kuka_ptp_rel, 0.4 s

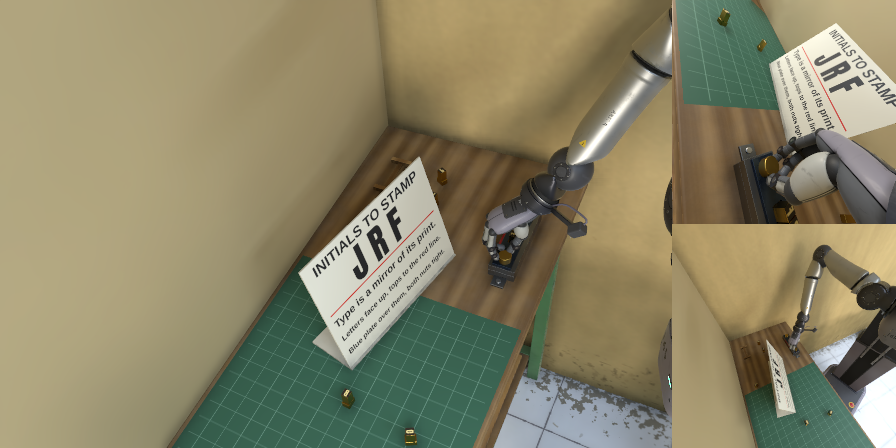R joints 14 112 108 124 138 -10 128, 297 -368 47, 0 -1 -100, 98 19 0, 6, tips 12 29 103, 21 54 106, 5 43 101, -9 36 46. Torso joints 828. Base. Camera 325 428 1023, 22 -64 -74, -98 -18 -13

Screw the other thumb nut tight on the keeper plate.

PTP_REL {A1 0.53, A2 -0.16, A3 -0.41, A4 -0.29, A5 -0.38, A6 0.33, A7 0.27}
GRIP(10.7)
SET_thumb({thumb_x -9.5, thumb_y -28.9, thumb_z 13.2})
SET_index({index_x 0.6, index_y 22.5, index_z 8.1})
SET_middle({middle_x 0.0, middle_y 3.3, middle_z 1.1})
